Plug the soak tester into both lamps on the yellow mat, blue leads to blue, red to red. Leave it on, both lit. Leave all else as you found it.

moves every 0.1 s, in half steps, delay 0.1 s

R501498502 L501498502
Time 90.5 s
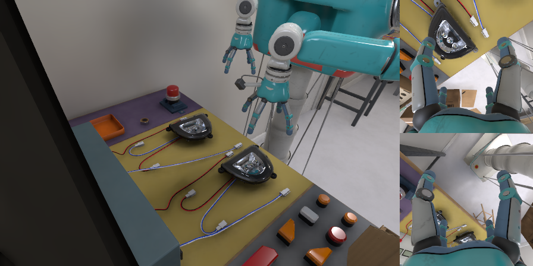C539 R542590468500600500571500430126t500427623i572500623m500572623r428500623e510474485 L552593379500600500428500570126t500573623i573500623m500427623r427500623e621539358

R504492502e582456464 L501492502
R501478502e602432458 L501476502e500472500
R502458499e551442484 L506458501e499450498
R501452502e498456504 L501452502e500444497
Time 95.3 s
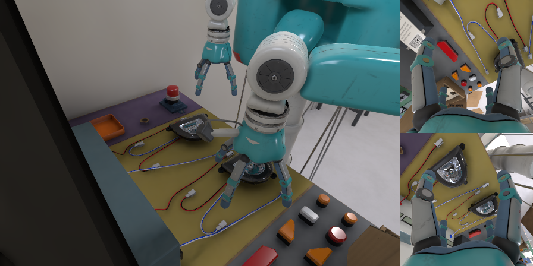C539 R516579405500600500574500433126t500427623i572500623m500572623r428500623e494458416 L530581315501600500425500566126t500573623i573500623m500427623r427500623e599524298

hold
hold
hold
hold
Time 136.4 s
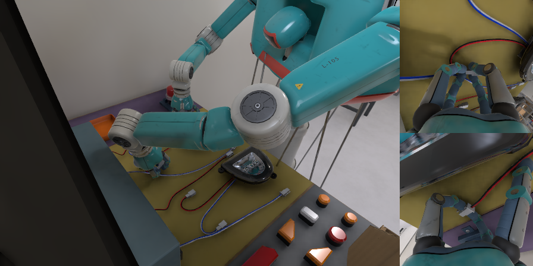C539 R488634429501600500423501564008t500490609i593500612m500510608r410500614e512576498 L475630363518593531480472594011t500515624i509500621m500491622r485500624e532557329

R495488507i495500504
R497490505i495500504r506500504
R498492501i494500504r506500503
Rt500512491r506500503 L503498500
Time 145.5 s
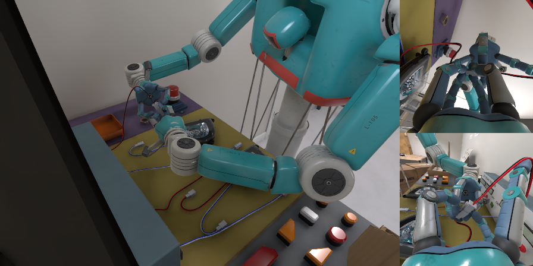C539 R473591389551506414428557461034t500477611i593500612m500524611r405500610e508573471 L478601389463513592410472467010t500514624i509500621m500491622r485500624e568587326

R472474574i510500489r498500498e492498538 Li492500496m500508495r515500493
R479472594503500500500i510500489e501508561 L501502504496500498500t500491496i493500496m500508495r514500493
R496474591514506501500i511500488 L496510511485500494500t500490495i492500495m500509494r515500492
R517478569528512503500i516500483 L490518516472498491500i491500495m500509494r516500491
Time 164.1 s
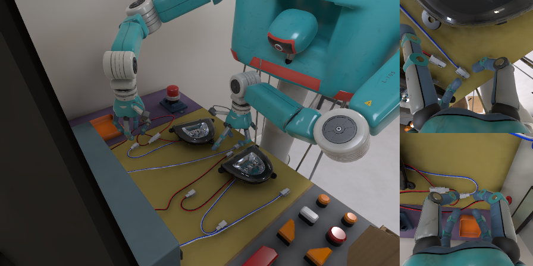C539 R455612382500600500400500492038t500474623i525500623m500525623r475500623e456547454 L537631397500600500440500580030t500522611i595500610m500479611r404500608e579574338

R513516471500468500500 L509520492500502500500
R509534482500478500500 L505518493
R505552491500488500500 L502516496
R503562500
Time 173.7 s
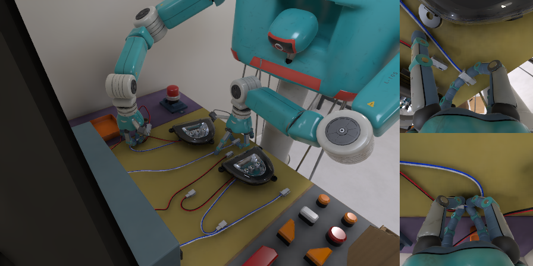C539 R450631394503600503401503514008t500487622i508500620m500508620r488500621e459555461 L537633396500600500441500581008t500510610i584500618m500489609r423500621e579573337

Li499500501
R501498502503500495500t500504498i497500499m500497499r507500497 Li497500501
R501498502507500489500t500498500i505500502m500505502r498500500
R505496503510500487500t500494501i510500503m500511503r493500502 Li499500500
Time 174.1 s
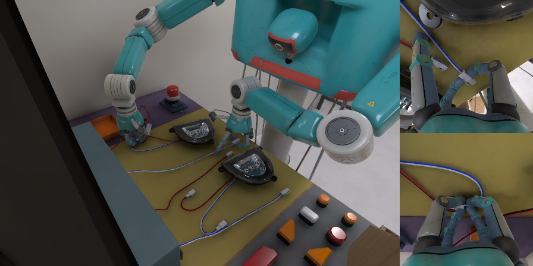C539 R450631395507600505401506514010t500487622i509500620m500509620r487500622e459555460 L537633396500600500441500581008t500510610i581500620m500489609r425500622e579573337

R511496507508500488500t500493501i511500503m500511503r492500502 Li497500501
R509496508505500493500t500493502i511500503m500510503r493500502 Li495500502
R505498506503500497500t500495501i509500502m500508502r496500501
Rt500499500i508500502m500507502r499500500
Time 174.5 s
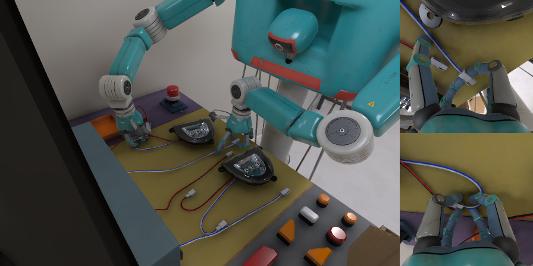C539 R452630396512599510402511515026t500479623i518500622m500518623r480500623e459554458 L537633396500600500441500581008t500510610i577500621m500489609r425500622e579573337

hold
Rt500501500i506500502m500506502
Ri506500502
R498502501t500497500i510500502m500509502r497500500
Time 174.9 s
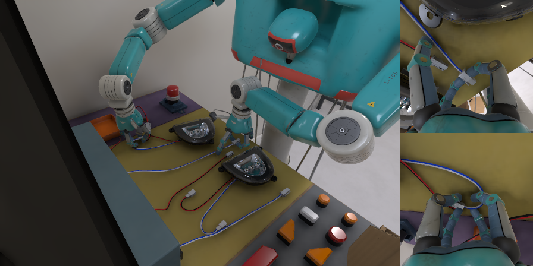C539 R452630396513599510402511515027t500480623i519500622m500520623r480500623e459554458 L537633396500600500441500581008t500510610i576500621m500489609r425500622e579573337

R497500505
R494500508500504500500i510500502m500510502
R495500509500514500500i509500502
R498502510500522500500i507500502
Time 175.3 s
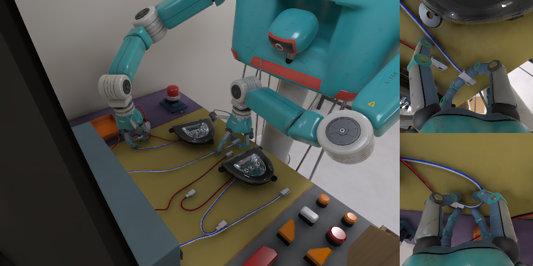C539 R451630396513599509402511519035t500477623i525500623m500525623r478500623e459554459 L537633396500600500441500581008t500510610i576500621m500489609r425500622e579573337

R503504510500526500500
R507504512500526500500i503500501m500503501
R506504511501516502500i502500501m500501500
Ri499500501
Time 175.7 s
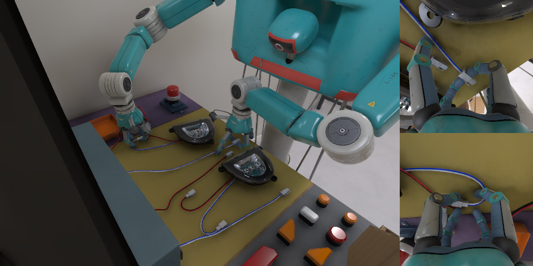C539 R452630397514599506406511533038t500477623i529500624m500528624r477500623e459555462 L537633396500600500441500581008t500510610i576500621m500489609r425500622e579573337

Ri497500501m500498500
Ri496500500m500496499
Ri495500500m500496499
Rt500502500i495500499m500496499r502500500
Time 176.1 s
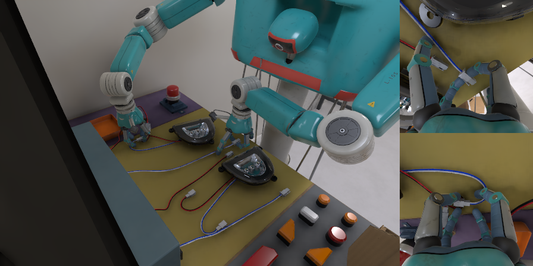C539 R452629397514599506406511534035t500477623i528500624m500525623r477500623e459555462 L537633396500600500441500581008t500510610i576500621m500489609r425500622e579573337

R498504507499504506500i494500498m500496499r504500499
R497502505496508514500t500505498i488500496m500492497r509500497
R497500503496508511500t500509496i484500494m500487495r514500494
Rt500510496i485500494m500487494r514500494
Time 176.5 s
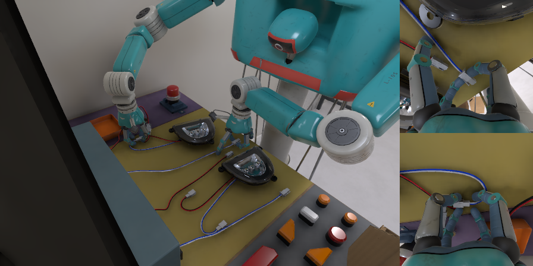C539 R452630398508600503407506537022t500482621i518500621m500517621r485500621e459555464 L537633396500600500441500581008t500510610i576500621m500489609r425500622e579573337

R500498500498500501500t500506498i492500497m500492497r508500497
Rt500504499i497500499m500498500r506500498
R501496502t500501500i502500501m500504503r501500500
hold
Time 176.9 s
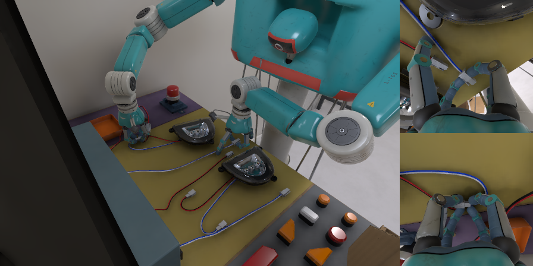C539 R452630398507600503407506537016t500483622i515500620m500512619r485500621e459555465 L537633396500600500441500581008t500510610i576500621m500489609r425500622e579573337

Rt500500501i502500501m500505502r499500500
Rt500497501i504500502m500507502r496500501
Rt500496501i506500502m500508502r493500501
Rt500495501r493500502
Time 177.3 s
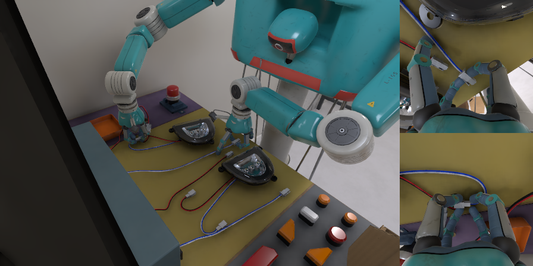C539 R452630398507600503407506537025t500481623i519500622m500519622r482500622e459555465 L537633396500600500441500581008t500510610i576500621m500489609r425500622e579573337

Ri504500501m500504501r495500501
R500498500t500496501m500503501
R497498500r499500500
R493498498m500502501
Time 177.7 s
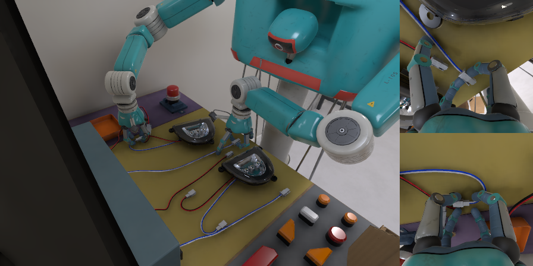C539 R451630397507600503407506537032t500477623i523500623m500523623r477500623e459555464 L537633396500600500441500581008t500510610i576500621m500489609r425500622e579573337

Rt500498500
hold
hold
Rt500501500
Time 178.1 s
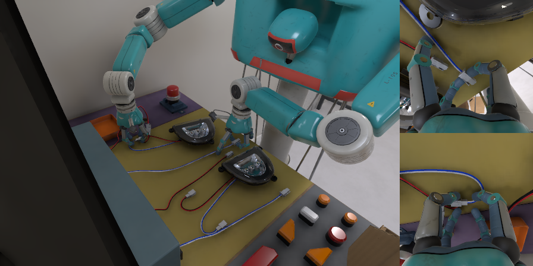C539 R450630397507600503407506537035t500476623i523500623m500524624r477500623e459554464 L537633396500600500441500581008t500510610i576500621m500489609r425500622e579573337

hold
hold
R502500499m500498500r501500500
Rt500510500i492500500m500490500r509500500
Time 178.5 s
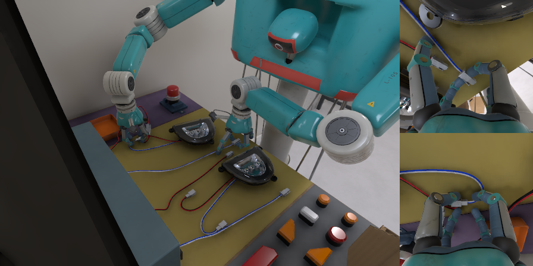C539 R450630397507600503407506537034t500476623i523500623m500523624r477500623e459555464 L537633396500600500441500581008t500510610i576500621m500489609r425500622e579573337

Rt500513500i489500501m500487500r512500500
Rt500510499i491500500m500493499r511500499
Rt500510496i493500497m500491496r512500495
Rt500515493i487500493m500486493r519500491 L500498500
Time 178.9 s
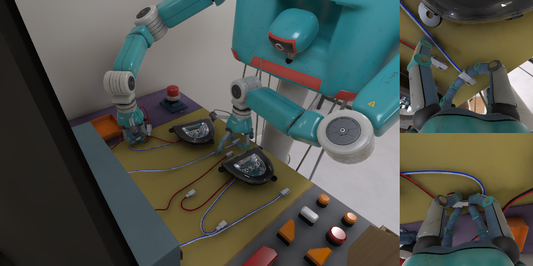C539 R451630397508600503407506537018t500482625i513500623m500513623r480500625e459554464 L537633396500600500441500581008t500510610i576500621m500489609r425500622e579573337

Rt500516493i486500492m500484492r522500489
Rt500513494
hold
hold
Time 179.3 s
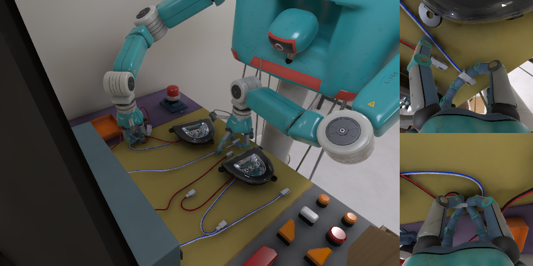C539 R451630397508600503407506537011t500485624i510500621m500509621r486500623e459555464 L537633396500600500441500581008t500510610i576500621m500489609r425500622e579573337

R503484497e500502500 L496474498
R511468494502504499500 L491446492
R521456488506514488500 L479420481503504497500
R532448482507524477500 L466406468506510495500
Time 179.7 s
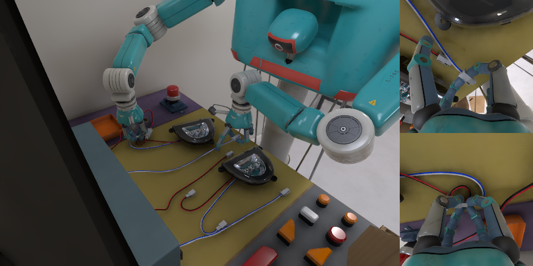C539 R453625396511599504409509542011t500485624i510500621m500508621r486500623e459554463 L535623394500600501442499581008t500510610i576500621m500489609r425500622e577569334

R538454480506532467500 L453406458512518493500e476456468
R538464480504534463500 L445416455519524492500e480456470
R537470483498532460500 L443430456525526493500e483458473
R536474484493530459500 L445438457527524496500e487464477
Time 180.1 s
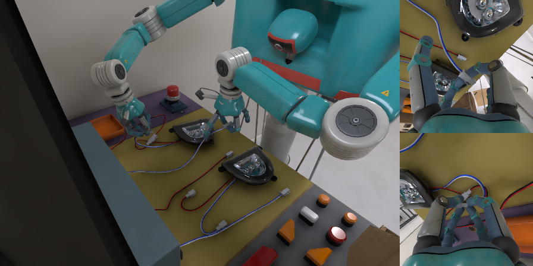C539 R462616391538592501427530561011t500485624i510500621m500508621r486500623e459554460 L524605384507599514456490589008t500510610i576500621m500489609r425500622e572559328

R531478485492530458500 L447448463530524499500e492474484
R530480486490528456500 L449456466532524505500
R530482486487526456500 L452462469533522512500
R530482486487526456500 L456466471534518516500
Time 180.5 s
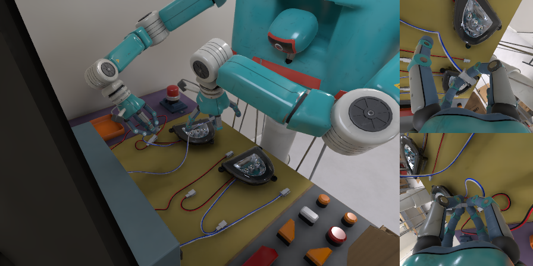C539 R469612387564575484455554571010t500485624i510500621m500508621r486500623e462559463 L512595377508593536472468590008t500510610i576500621m500489609r425500622e571555324

R530480486490526456500 L457470473534518519500
R530480486493526457500 L459472474535516523500
R533480486496528457500 L460474476534512532500
R534480485499530457500 L462478479532510536500
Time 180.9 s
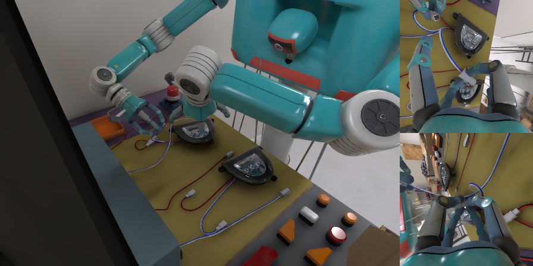C539 R475607383580549465490567573010t500485624i509500621m500508621r486500623e466566465 L502589372498581558490442581008t500510610i576500621m500489609r425500622e573555322

R534478485501532460500 L465480479530508540500
R534478485503532462500 L465480482528506544500
R531480485505532465500 L469482484522502546500
R531480485508532468500 L470486486519500549500e526538510
